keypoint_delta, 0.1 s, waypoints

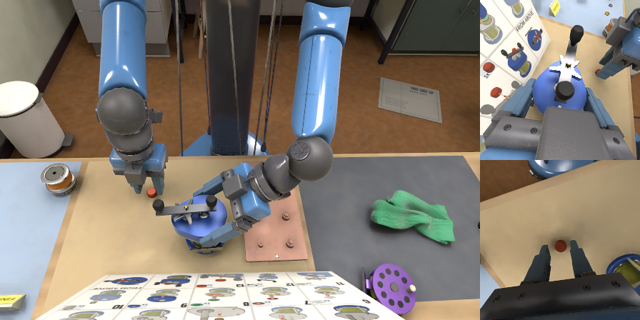R -173 569 359, 0 100 0, 100 0 -4, 36. L -42 521 265, -77 62 -17, -22 0 98, 86. Base. Camera 600, 4 79 61, 100 -4 0

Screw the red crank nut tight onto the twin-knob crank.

R501506499 L500500500501499492498499508 B500500500
